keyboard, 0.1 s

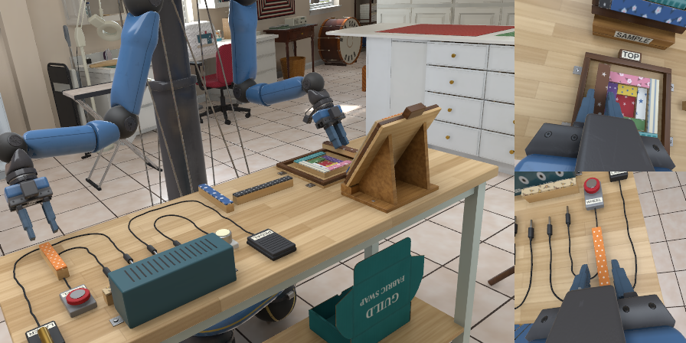R -548 507 1008, 37 80 -47, -79 0 -61, 41. L 237 513 1509, 33 82 -47, -82 0 -58, 23. Camera 585, -3 36 93, 100 8 0

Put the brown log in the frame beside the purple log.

R> d5 f8 s8 L> f7 x22
